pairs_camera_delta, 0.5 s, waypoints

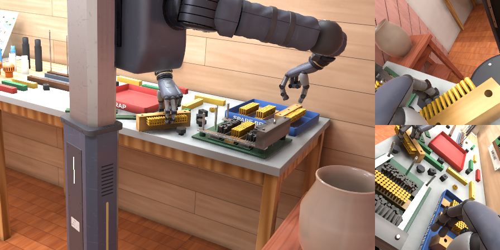R 367 -94 1602, -6 94 32, -82 -23 52, 38, tips 15 21 124, 24 73 125, 6 74 126, -10 40 66, -21 39 60. L -79 -29 1657, -6 95 32, -42 -31 85, 53, tips 15 -13 124, 24 -81 126, 6 -81 125, -10 -43 56, -22 -42 51. Base. Camera 561, 6 -94 -32

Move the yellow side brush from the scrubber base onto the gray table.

R: position x=+0 y=+0 z=+0 grip=+1 thumb thumb_x=+0 thumb_y=+0 thumb_z=+0 index index_x=+0 index_y=+0 index_z=+0 middle middle_x=+0 middle_y=+0 middle_z=+0 ring ring_x=+0 ring_y=+0 ring_z=+0 little little_x=+0 little_y=+0 little_z=+0 | L: position x=+0 y=+1 z=+0 rotation rx=+0.1 ry=+0.0 rz=-0.1 grip=+5 thumb thumb_x=+0 thumb_y=+3 thumb_z=+0 index index_x=+0 index_y=-3 index_z=+0 middle middle_x=+0 middle_y=-3 middle_z=+0 ring ring_x=+0 ring_y=+0 ring_z=+0 little little_x=+1 little_y=+1 little_z=+1 | base forward=+0 left=+0 turn_left=+0.0
